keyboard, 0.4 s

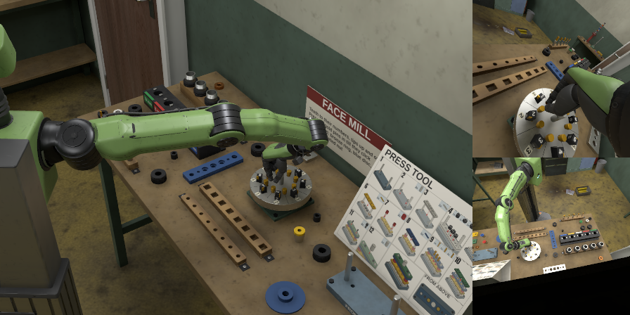R 100 1150 1353, -2 100 2, -84 -3 54, 0, tips 15 38 125, 16 54 126, 6 44 74, -10 40 66. Base. Camera 2063, 0 62 78, 100 1 0

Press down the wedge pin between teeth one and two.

> f11 s3 k1 e2 thumb 1 5 -2 index 1 -7 -2 middle 0 0 -2 ring 0 0 -2
